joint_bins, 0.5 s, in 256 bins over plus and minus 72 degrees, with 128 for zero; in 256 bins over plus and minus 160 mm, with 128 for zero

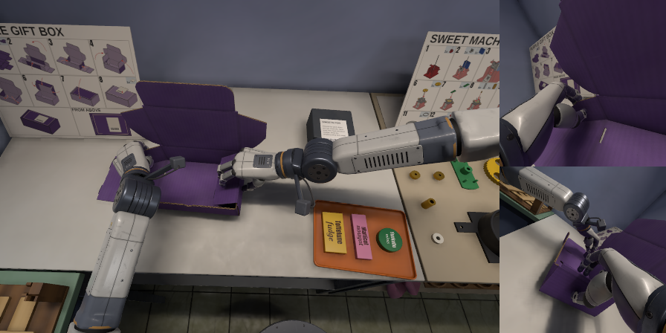R joints 97 25 -124 93 112 4 -16, 581 56 71, 19 39 -90, 40 81 43, 40, tips 16 16 125, 24 71 125, 6 71 125, -10 40 61, -21 40 54. L joints 40 32 -38 84 7 -52 62, 737 251 42, 44 -13 -89, -86 -34 -38, 0, tips 15 -51 121, 22 -61 124, 6 -67 124, -10 -43 56, -22 -42 51. Torso joints 659. Camera 314 118 631, 47 -18 -87, -31 -95 3

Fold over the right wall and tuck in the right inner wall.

128 128 128 128 128 128 128 73 128 126 128 128 130 128 128 129 128 128 128 130 128 127 131 128 128 128 128 128 128 128 0 128 128 128 128 128 128 128 128 128 128 128 128 128 128 128 128
